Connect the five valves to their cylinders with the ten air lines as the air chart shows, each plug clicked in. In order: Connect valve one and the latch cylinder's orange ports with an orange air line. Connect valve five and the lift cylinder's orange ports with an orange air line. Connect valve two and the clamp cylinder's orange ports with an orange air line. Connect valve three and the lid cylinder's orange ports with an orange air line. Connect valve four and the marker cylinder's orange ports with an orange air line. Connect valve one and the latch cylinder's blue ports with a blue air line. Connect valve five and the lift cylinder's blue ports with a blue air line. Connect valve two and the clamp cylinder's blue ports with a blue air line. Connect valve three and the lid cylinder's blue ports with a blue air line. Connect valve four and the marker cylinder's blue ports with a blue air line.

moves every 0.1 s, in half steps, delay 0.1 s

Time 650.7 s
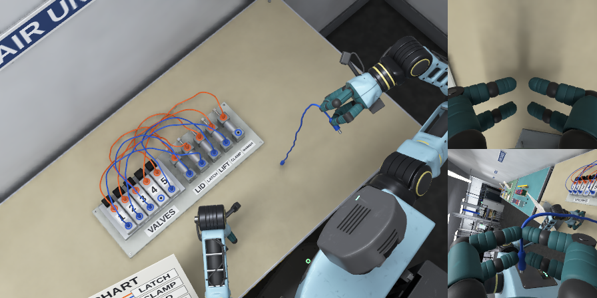C572 R536786354419529449501588548000t519493609i519507609m481511608r481488608e634826384 L475918320501600501566500425013t519515609i519486609m481485609r481514609e483880246

R396508415488488503500
R413512428488488503500
R437514446492490502500
R461514465495492503500
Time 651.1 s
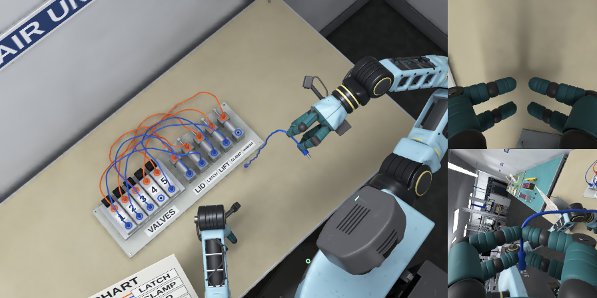C572 R521787343422525442498590543000t519494609i519507609m481511608r481488608e627813390 L475918320501600501566500425013t519515609i519486609m481485609r481514609e483880246

R479510480
hold
hold
hold
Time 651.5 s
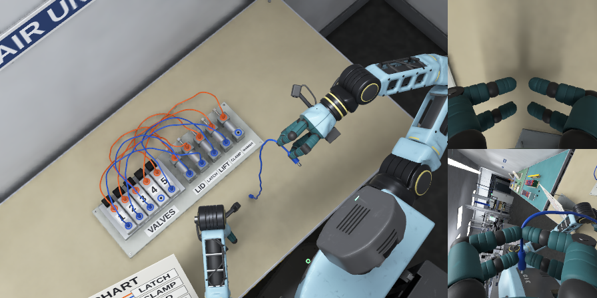C572 R516789338424523439495591541000t519494609i519507609m481511608r481488608e624809392 L475918320501600501566500425013t519515609i519486609m481485609r481514609e483880246

hold
hold
hold
hold
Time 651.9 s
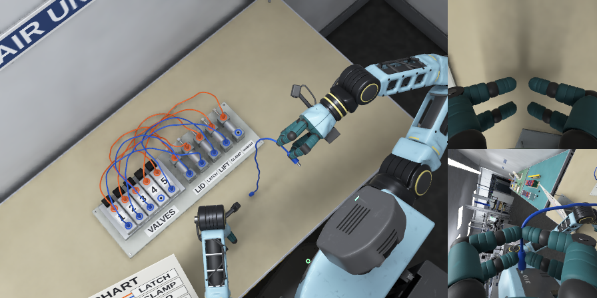C572 R516789338424523439495591541000t519494609i519507609m481511608r481488608e623809392 L475918320501600501566500425013t519515609i519486609m481485609r481514609e483880246

R501498495
hold
R501498495500498500500
hold
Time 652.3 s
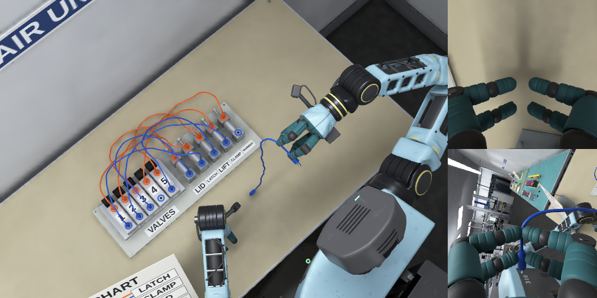C572 R516789338424523439495591541000t519494609i519507609m481511608r481488608e623809392 L475918320501600501566500425013t519515609i519486609m481485609r481514609e483880246

hold
hold
hold
hold
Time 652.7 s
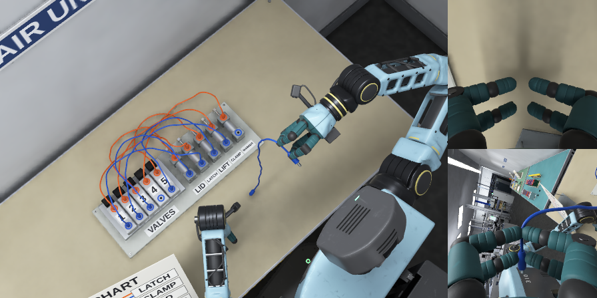C572 R516789338425523438495591540000t519494609i519506609m481511608r481488608e623809392 L475918320501600501566500425013t519515609i519486609m481485609r481514609e483880246

hold
hold
hold
hold
hold
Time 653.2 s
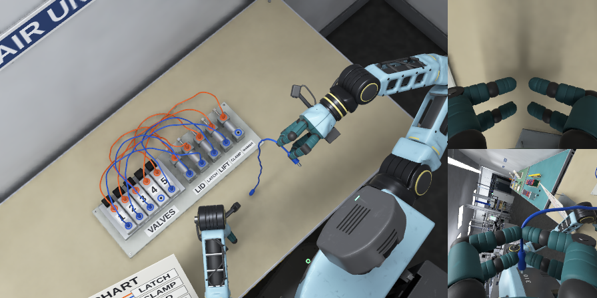C572 R516789338425523438495591540000t519494609i519506609m481511608r481488608e623809392 L475918320501600501566500425013t519515609i519486609m481485609r481514609e483880246

hold
hold
hold
hold
hold
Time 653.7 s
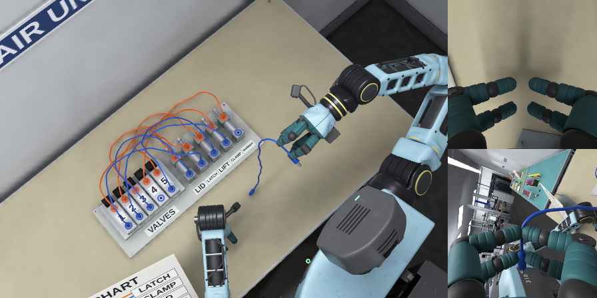C572 R516789338425523438495591540000t519494609i519506609m481511608r481488608e623809392 L475918320501600501566500425013t519515609i519486609m481485609r481514609e483880246

hold
hold
hold
hold
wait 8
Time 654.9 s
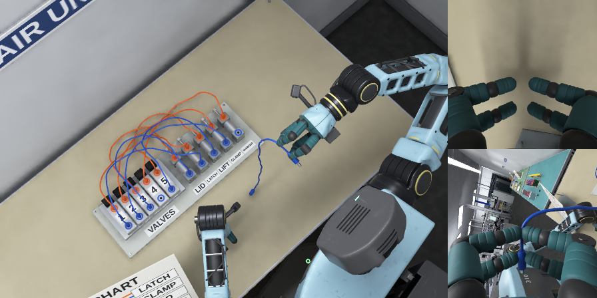C572 R516789338425523438495591540000t519494609i519506609m481511608r481488608e623809392 L475918320501600501566500425013t519515609i519486609m481485609r481514609e483880246

hold
hold
hold
hold
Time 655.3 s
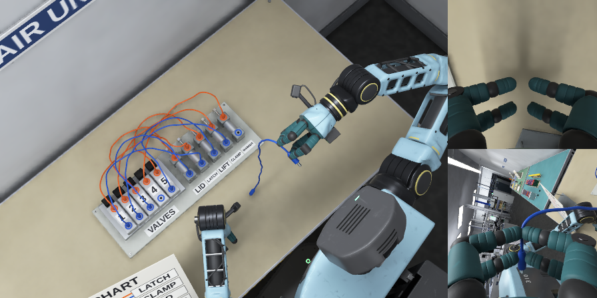C572 R516789338425523438495591540000t519494609i519506609m481511608r481488608e623809392 L475918320501600501566500425013t519515609i519486609m481485609r481514609e483880246

hold
hold
hold
hold
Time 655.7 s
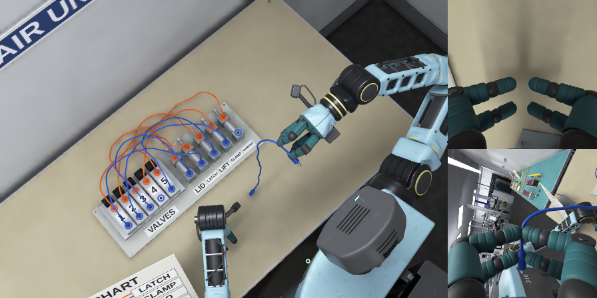C572 R516789338425523438495591540000t519494609i519506609m481511608r481488608e623809392 L475918320501600501566500425013t519515609i519486609m481485609r481514609e483880246

hold
hold
hold
hold
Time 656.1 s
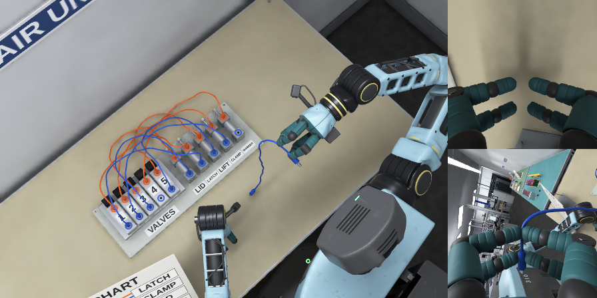C572 R516789338425523438495591540000t519494609i519506609m481511608r481488608e623809392 L475918320501600501566500425013t519515609i519486609m481485609r481514609e483880246

hold
hold
hold
hold
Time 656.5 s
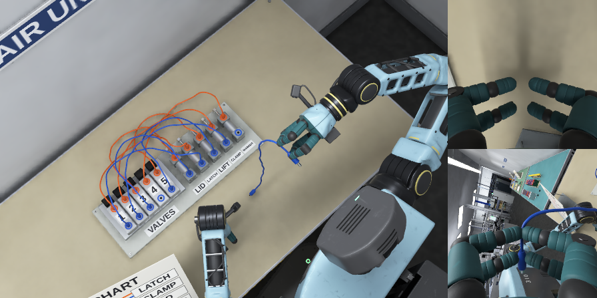C572 R516789338425523438495591540000t519494609i519506609m481511608r481488608e623809392 L475918320501600501566500425013t519515609i519486609m481485609r481514609e483880246

R501500497
hold
hold
hold
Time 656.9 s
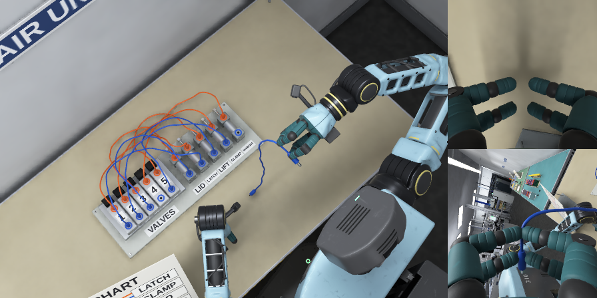C572 R516789338425523438495591540000t519494609i519506609m481511608r481488608e623809392 L475918320501600501566500425013t519515609i519486609m481485609r481514609e483880246

hold
hold
hold
hold
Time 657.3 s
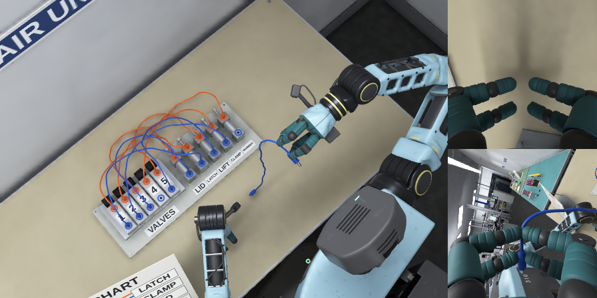C572 R516789338425523438495591540000t519494609i519506609m481511608r481488608e623809392 L475918320501600501566500425013t519515609i519486609m481485609r481514609e483880246

hold
hold
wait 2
R505506501502500499500
R512514509503498498500
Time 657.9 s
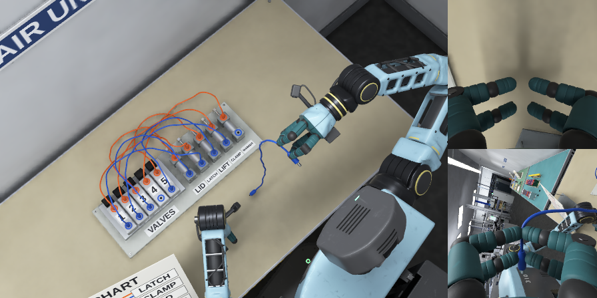C572 R516789338425523438495591540000t519494609i519506609m481511608r481488608e623809392 L475918320501600501566500425013t519515609i519486609m481485609r481514609e483880246

R527532524510494497500
R542548536518492495500
R557566550525490491500
R568580562532490488500
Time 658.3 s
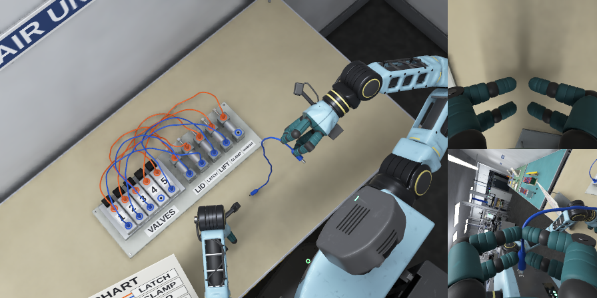C572 R519793342426526438495590544000t519494609i519506609m481511608r481488608e626813391 L475918320501600501566500425013t519515609i519486609m481485609r481514609e483880246

R576590572537492488500e544564463
R579594577541494488500e549564456
R578594580544498488500e546560451
R577592582544500488500e540556449
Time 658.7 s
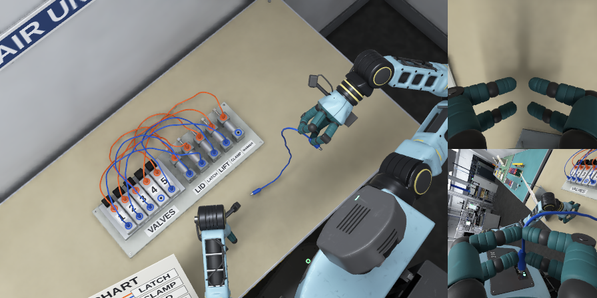C572 R531807353431541441497580559000t519494609i519506609m481511608r481488608e634825385 L475918320501600501566500425013t519515609i519486609m481485609r481514609e483880246

R578590587546500487500e534552451
R577588590543500487500e529546451
R578588591542500485500e526540453
R578586591539498484500e522532458
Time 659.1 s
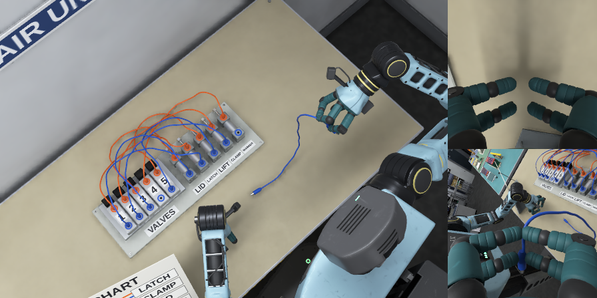C572 R542821366433555451500566575000t519494609i519506609m481511608r481488608e640835376 L475918320501600501566500425013t519515609i519486609m481485609r481514609e483880246

R580586590537494481500e519522464
R581586589534488478500i500496497r500504498
R584586586529482474500
R586588585525476472500
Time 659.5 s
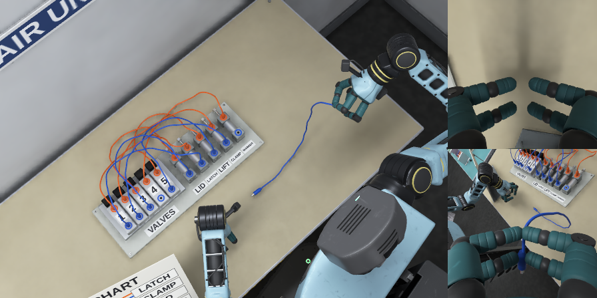C572 R556837383439571464503547588000t519494609i519506608m481511608r481488608e644840369 L475918320501600501566500425013t519515609i519486609m481485609r481514609e483880246

R585590583523470471500
R583590584521466472500
R580592583521460472500e498476517
R577594582522458474500e496472521
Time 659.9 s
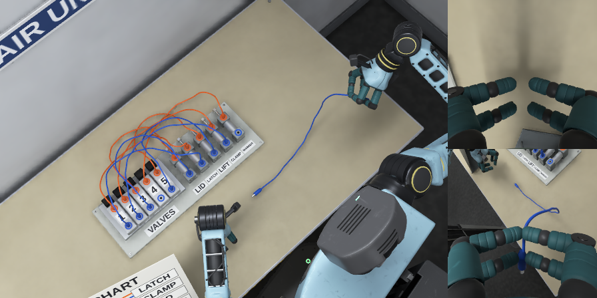C572 R570852398455582465494536593000t519494609i519506608m481511608r481488608e644840368 L475918320501600501566500425013t519515609i519486609m481485609r481514609e483880246

R572598581524456477500e495476519
R568598578524456482500e489494518
R559592570524460486500e489504513
R547580558525466491500e494506506
